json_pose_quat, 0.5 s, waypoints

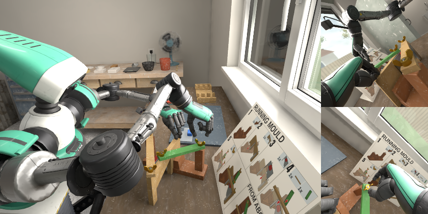R 574 17 1031, 2 1 -100, 100 -9 2, 16, tips 15 25 124, 15 68 126, 7 43 74, -10 41 65, -22 39 59. L 495 101 976, 32 -58 -75, -29 70 -65, 0, tips 17 -53 120, 26 -56 127, 7 -52 126, -10 -41 63, -21 -40 56. Base. Camera 437 -600 1413, 0 92 -40, 100 -2 -6
{"right": {"position": [0.574, 0.017, 1.031], "rotation": [0.001, 0.738, 0.674, 0.012], "gripper": 0.016, "thumb": [0.015, 0.025, 0.124], "index": [0.015, 0.068, 0.126], "middle": [0.007, 0.043, 0.074], "ring": [-0.010, 0.041, 0.065], "little": [-0.022, 0.039, 0.059]}, "left": {"position": [0.495, 0.101, 0.976], "rotation": [0.102, -0.193, 0.917, -0.335], "gripper": 0.000, "thumb": [0.017, -0.053, 0.120], "index": [0.026, -0.056, 0.127], "middle": [0.007, -0.052, 0.126], "ring": [-0.010, -0.041, 0.063], "little": [-0.021, -0.040, 0.056]}, "base": [0.000, 0.000, 0.000]}

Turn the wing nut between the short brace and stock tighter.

{"right": {"position": [0.565, 0.013, 1.033], "rotation": [0.020, 0.710, 0.703, 0.039], "gripper": 0.008, "thumb": [0.016, 0.032, 0.123], "index": [0.016, 0.060, 0.124], "middle": [0.006, 0.044, 0.074], "little": [-0.021, 0.039, 0.058]}, "left": {"position": [0.495, 0.100, 0.965], "rotation": [0.096, -0.193, 0.919, -0.329], "thumb": [0.015, -0.048, 0.122], "index": [0.023, -0.049, 0.124], "middle": [0.006, -0.046, 0.124]}}
